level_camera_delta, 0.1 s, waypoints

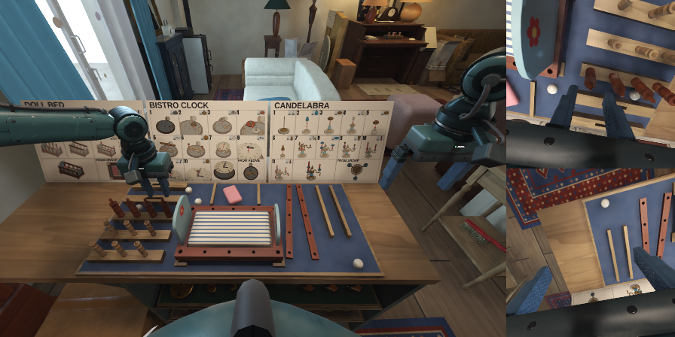R 331 292 288, 1 100 0, -100 1 2, 110. L -261 414 374, 0 100 0, -100 0 1, 34. Base. Head 0 41. Camera 557, 0 66 75, 100 0 0

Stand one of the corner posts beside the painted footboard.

R500499500 L500555500500500500500 B499500500 E499499
